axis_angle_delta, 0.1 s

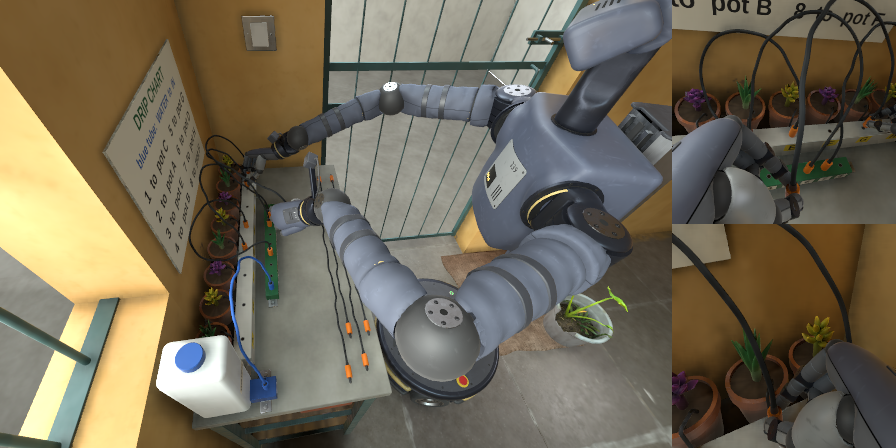R 804 -133 86, 31 56 -77, 91 -41 7, 2, tips 17 35 124, 16 58 126, 7 45 62, -10 43 56, -22 42 51. L 607 64 185, 10 -71 -70, -92 -34 20, 2, tips 16 -35 124, 16 -58 126, 7 -45 62, -10 -43 56, -22 -42 51. Base. Camera 445 585 751, 5 -66 -75, -99 -14 6

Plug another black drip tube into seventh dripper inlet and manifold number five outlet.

right position: 0.0 0.0 -0.3; rotation: -0.52 0.70 -0.49 0.1; gripper: 0.0; thumb: 0.0 1.5 -0.5; index: 0.3 -1.6 -0.6; middle: 0.0 0.0 0.0; ring: 0.0 0.0 0.0; little: 0.0 0.0 0.0
left position: 0.0 0.0 0.0; gripper: 0.0; thumb: 0.1 -1.5 -0.5; index: 0.3 1.6 -0.6; middle: 0.0 0.0 0.0; ring: 0.0 0.0 0.0; little: 0.1 0.0 0.0
base: 0.0 0.0 0.0
